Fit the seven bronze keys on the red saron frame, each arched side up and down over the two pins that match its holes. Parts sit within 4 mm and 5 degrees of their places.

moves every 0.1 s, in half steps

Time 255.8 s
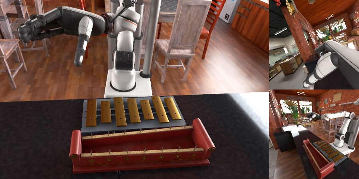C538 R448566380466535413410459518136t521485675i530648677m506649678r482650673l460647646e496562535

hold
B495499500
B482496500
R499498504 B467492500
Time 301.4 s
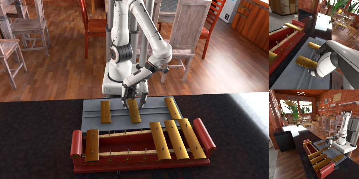C538 R513667431505595469401500486026t521533677i521600678m509561605r486557594l470556584e488557533

R500520500
R498518500
R498516502
R498514502
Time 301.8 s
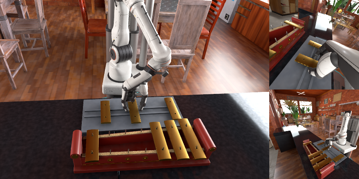C538 R513671431505595469401500486026t521533677i521600678m509561605r486557594l470556584e489557531

R500510500
hold
R498502500
hold
Ri500499500
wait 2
Rt500504500i500495500
Rt500505500i500494500
Ri500494500
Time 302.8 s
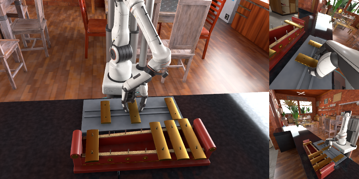C538 R513672431505595469401500486024t522534677i521599679m509561605r486557594l470556584e490557531

Rt500509498i501490497m500500499r500500499l500500499
Rt501521495i503478494m500500496r500500496l500500497
Rt503533490i505467489m500499495l501500496
R498496500t503533490i505467489m500500495r500500496l501501496
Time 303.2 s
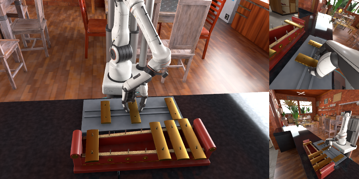C538 R513672431505595469401501485022t522536677i522597678m509561601r486557590l470556581e490557531

R498486500t503534489i505467489m500500495r500500496l501501496
R498468500m500500495r500500496
R500444498m500500496r500501496l501501497
R501424494m500500496r500501496l500501497
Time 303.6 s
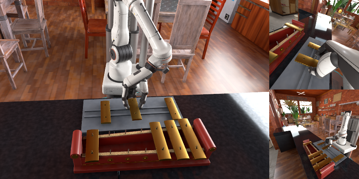C538 R513664430505595469401500485021t521537676i523597678m509561595r486558585l470557577e488557533

R501412482t504533490m500500496r499501496l500501497
R504412461m500500496r499501496l500501497
R507424438
R511440420m500502498r500502498l500501498
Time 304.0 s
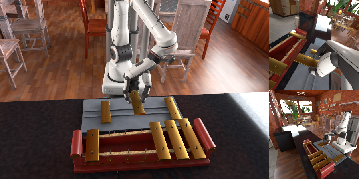C538 R514648420505595470401501486021t521536676i523597678m509561591r486559581l469559573e488557534

R513458409
R514470405
R514482403m500501499r499502499
R514488401
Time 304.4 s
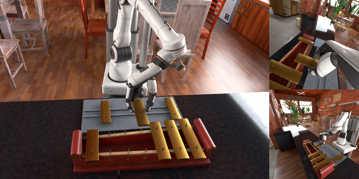C538 R518643400505596471401500486022t521536676i523597678m509564590r486561580l469559572e497558518

R514494403
R513496407
R512500415
R510504428
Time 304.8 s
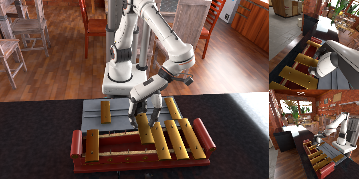C538 R520643382504596471401500486023t521536676i523597678m509564589r485561580l469559572e504563501

R507512450
R504512473
Rt505533490r500500499
R500496500
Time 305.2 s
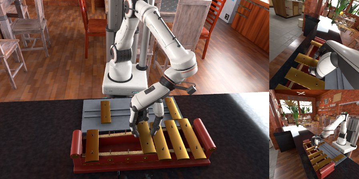C538 R522647374505595470401500486023t522536676i523597678m509564589r485561580l469559572e507566495

hold
R498494502498500500500
hold
hold
hold
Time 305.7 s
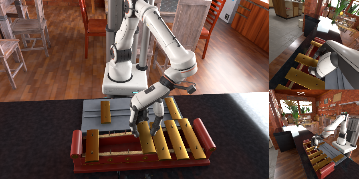C538 R522647374504595469401500486023t522536676i523597678m509564589r485561579l469559572e507566495

hold
R499494504
hold
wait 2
R497504505
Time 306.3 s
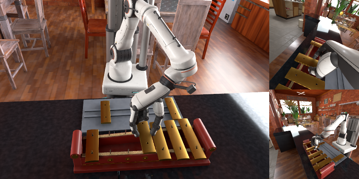C538 R522647374505595469401500486023t522536676i523597678m509564589r485561579l469559572e507566495

R499514504502502500500
R498516502t505533490
R498510502
R496508503
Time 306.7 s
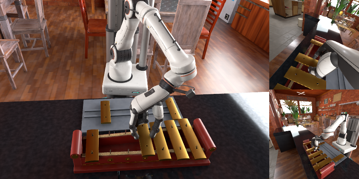C538 R522651374504595470401500487023t523536677i523597678m509564589r485561579l469559572e507566494

R498510502
R498516502
R499518504
R498518502
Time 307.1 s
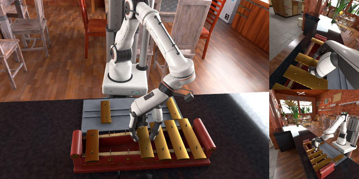C538 R522655374504595470401500487023t523536677i523597678m509564589r485561579l469559572e508567493

R498516502
hold
R499500504
hold
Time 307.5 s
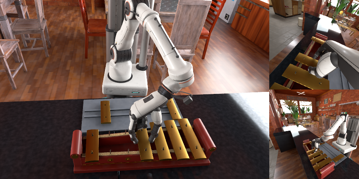C538 R522658374504595470401500487023t523536677i523597678m509564589r485561579l469559572e508567493

hold
R498500500t503526493i502475493
R498498500t501509498i501491498
R498494502t500499500i500501500
R498486502t500499500i501501500
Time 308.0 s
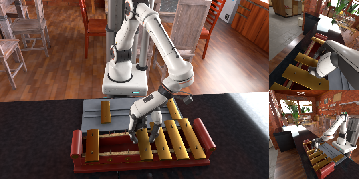C538 R522657374504595470401500486025t523535677i523599678m509564589r485561579l469559572e508567493

R498462502t500498500i500501500
R501440508i500501500
R519438534t500498500i500501500m500499503r500499502l500499502
R539446563t499499500i499500500m500499508r500498506l501498505
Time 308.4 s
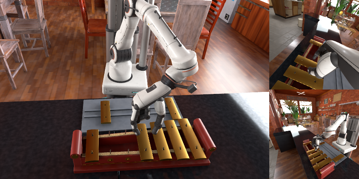C538 R525646379504595470401500486027t523533677i523600678m509563591r486560581l469559573e507565496

R553464585m500499508r501495507l500498504
R558484593t498500500m500500509r500498508l501498507
R560498594m500500503r500500505
R560500594m500500503r500501505l501500504
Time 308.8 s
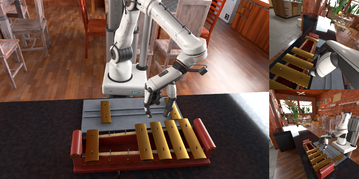C538 R537642398504595469401500486026t522533677i522599678m509563600r486558590l469556581e506561508

R558504597m499500503r500500503l501500502
R558506597502498500500r500500503l500500502
R560512596m500500503r500499502l500500502
R560518594m500500503l500500502
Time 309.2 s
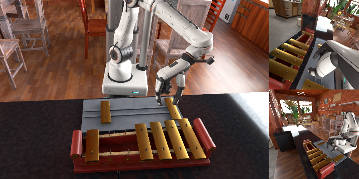C538 R551644419504595468401499486026t521533677i522599678m509562603r486557593l469556583e505560515

R558530591
R553540587l501499501
R545558572m500500501
R532572556
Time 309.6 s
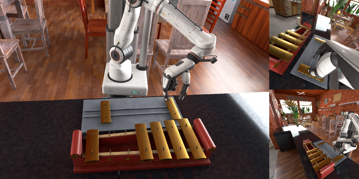C538 R562654436504595468401499486026t521533677i522599678m509562605r486557594l470555584e508560518

R519570534
R506556513
R499532504
hold
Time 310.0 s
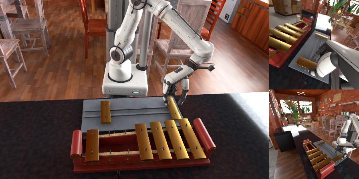C538 R563664438504595469401499486026t521533677i522599678m509562605r486557594l470555584e512561516

hold
R498498500
hold
hold
R498500498
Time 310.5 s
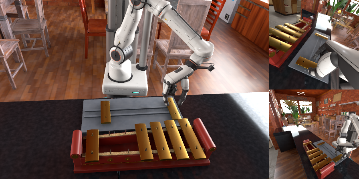C538 R563664439504595470401500486026t521533677i522599678m509562605r486557594l470555584e512561516

hold
hold
hold
R500510500
R500520502
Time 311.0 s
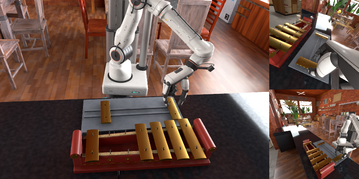C538 R563665438504595470401500486026t521533677i522599678m509562605r486557594l470555584e513561516

R500522502
R498518502
R498518500
R498516500
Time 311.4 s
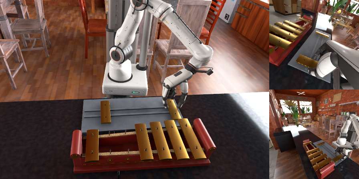C538 R564670438504595469401500486026t521533677i522599678m509562605r486557594l470555584e515562515

R498512500
R498510500
hold
hold
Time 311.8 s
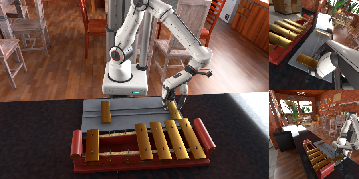C538 R564672438504595469401500486026t522533677i522600678m509562605r486557594l470555584e515562515

hold
Rt500504500i500495500
Rt500505500i500494500
Ri500499500
Rt500509498i500491497m500500499r500501499l500500499
Rt501521495i502478494m500500496r500501496l500501497
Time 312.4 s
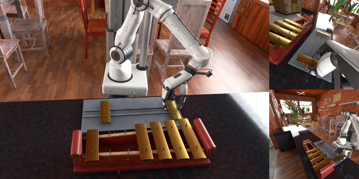C538 R564672438505595469401500486023t522535677i521598678m509562605r486557593l470555584e515562515

Rt502532490i504467489m500499495r500500496l501501496
R496498501t502533490i505467489m500500495r500500496l501501496
R496484501t502534489i505467489m500500495r500500496l501501496
R498466500m500500496r500500496
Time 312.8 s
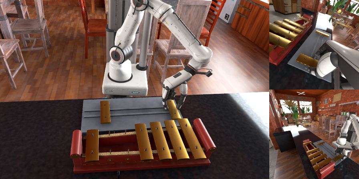C538 R563671438504595470401500486022t521536676i521597678m509562598r486557587l470557579e515562515

R498442498m500500496r500501496l500501497
R491420493t504533490m500500496r500501496l500501497
R476410477
R462416459m500500496r499501496l500501497
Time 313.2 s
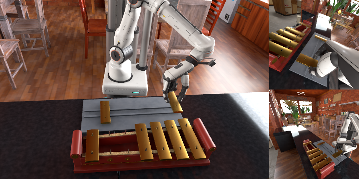C538 R560655435505595470401500485022t521536676i521597678m509562594r486558583l470558575e509560518

R445432439498500500500
R437448430m500501497r499501497l500501498
R433464427
R430472423m500502498r500502499
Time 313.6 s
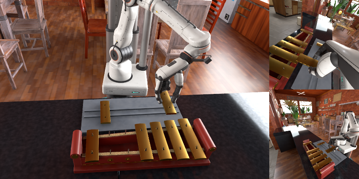C538 R547645420505595470401501485022t521536676i521597678m509563590r486559580l469559573e503559518

R428478422
R428484422
R428488422
R428492422
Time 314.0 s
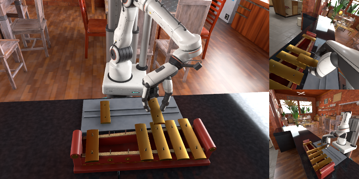C538 R532643402505595470401501485023t521536677i521597678m509564589r486560580l469559573e502559514

R428494422
R428494420
R430496421
R430498423
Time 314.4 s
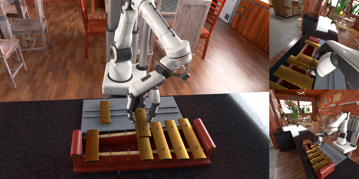C538 R517643385505595471401501485023t521536677i521597678m509564589r486560580l469559573e502561506

R435502429
R445506439
R459510457
R474512473
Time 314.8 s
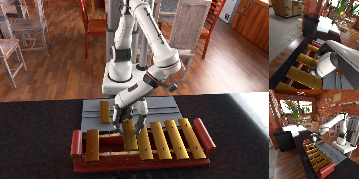C538 R506646373505595470401501485023t521536677i521597678m509564589r486560580l469559573e501564498

R488506488
hold
hold
Rt503533489r499501499l500500499
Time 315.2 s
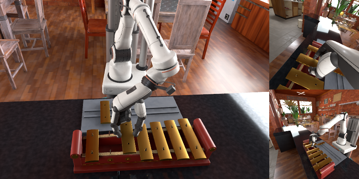C538 R505646372505595469401500485023t521536676i521597678m509564589r486560580l469559573e501564497

hold
hold
R501494504
hold
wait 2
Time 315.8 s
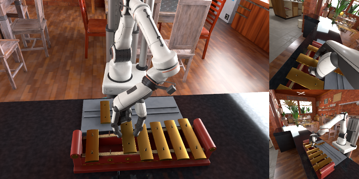C538 R505646372504595469401500485023t521536676i521597678m509564589r485561579l468559572e502564497

R498506500
R500516500500500502500
R500518500
R500510502
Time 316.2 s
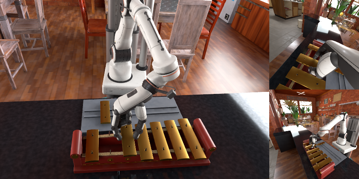C538 R506650371504595470401499485023t521536676i521597678m509564589r485561579l468559572e502565496

R498508502
R498510502
R498516502
R498518502
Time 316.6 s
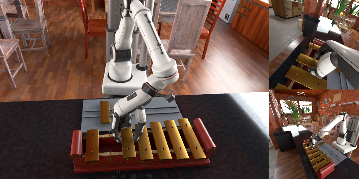C538 R506654371504595470401499485023t521536676i521597678m509564589r485561579l468559572e502565495

R499520504
R498516502
R498508502
Rt502532490i506466489
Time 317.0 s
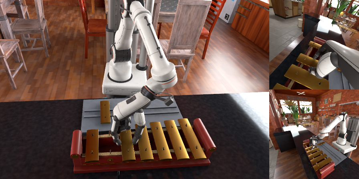C538 R505658371504595469401499485022t521537676i521597678m509564589r485561579l468559572e503566494

hold
hold
R498500502t501517496i502482496
R498498502t501500500i499500500
R498494502t500499500i499501500
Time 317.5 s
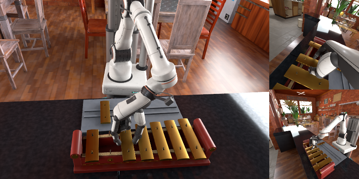C538 R505657371504595469401499485023t521536676i521598678m509564589r485561579l468559572e503566494

R500486502t500498500i500501500
R500464502t500498500i500501500
R497444508
R483438533t500498500i500500499m500499503r500499502l500499502
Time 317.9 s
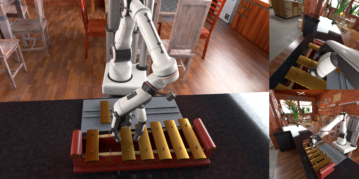C538 R505651372504595469401499485027t521534676i521600678m509564589r485561579l468559572e502565496

R466444561t500499500m500499508r500498506l501498505
R456462585i500499500m500499508r500498505l502496506
R453484596m500500509r500498509l501498507
R450498600m499502505r500500506
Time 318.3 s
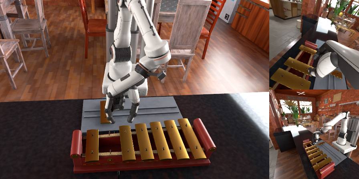C538 R497643388504595469401499485027t521533676i521600678m509563598r486558586l469556578e496559514

R448502601m499500503r500501505l500500504
R450508598502502500500m500500503r500500503
R450516598r500499504l501500502
R453528594502502500500m500500503r500499502l501500502
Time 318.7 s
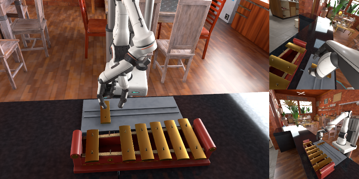C538 R487644409505595468401500485027t521533676i521600678m509563602r486558592l469556583e489557535

R454542589r500499502l501500502
R464562572m500499502
R473576552m500499502
R488568526
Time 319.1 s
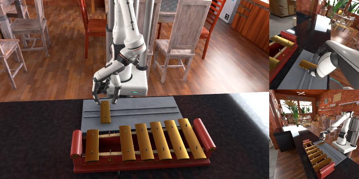C538 R479657425505595468401500486026t521533676i521600678m509562605r486557594l470555584e486559548

R495552511
R498530502
R500508500500500500500
hold
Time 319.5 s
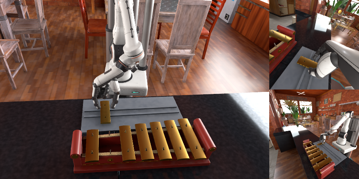C538 R478664426504595469401500486026t521533676i521600678m509561605r486557594l470555584e487559546

hold
R496504499
R491508495
R492512497500498500500
